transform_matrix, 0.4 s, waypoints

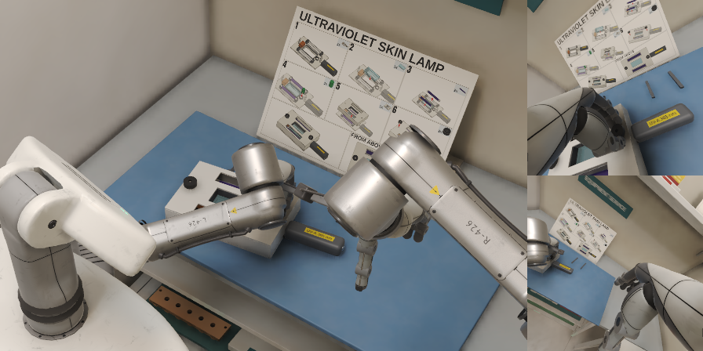R 488 -171 367, 0 0 -100, 100 0 0, 104, tips 9 -10 133, 25 112 135, 7 113 135, -11 113 131. L 699 148 76, 0 -2 -100, -93 -37 1, 23, tips 15 -32 135, 26 -71 136, 7 -72 136, -11 -44 71. Base. Camera -280 -513 1315, 58 42 -70, 60 -80 2
right matrix: 0.000 1.000 -0.003 0.488 1.000 0.000 0.000 -0.171 0.000 -0.003 -1.000 0.367; gripper: 0.104; thumb: 0.009 -0.010 0.133; index: 0.025 0.112 0.135; middle: 0.007 0.113 0.135; ring: -0.011 0.113 0.131
left matrix: 0.369 -0.930 -0.002 0.699 -0.929 -0.369 -0.016 0.148 0.014 0.008 -1.000 0.076; gripper: 0.023; thumb: 0.015 -0.032 0.135; index: 0.026 -0.071 0.136; middle: 0.007 -0.072 0.136; ring: -0.011 -0.044 0.071
base: 0.000 0.000 0.000

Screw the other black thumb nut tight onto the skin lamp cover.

right matrix: 0.000 1.000 -0.001 0.488 1.000 0.000 -0.001 -0.170 -0.001 -0.001 -1.000 0.367
left matrix: -0.333 -0.943 -0.007 0.700 -0.943 0.333 0.000 0.150 0.002 0.006 -1.000 0.076; gripper: 0.004; thumb: 0.017 -0.047 0.130; index: 0.025 -0.062 0.134; middle: 0.006 -0.061 0.133; ring: -0.011 -0.044 0.068
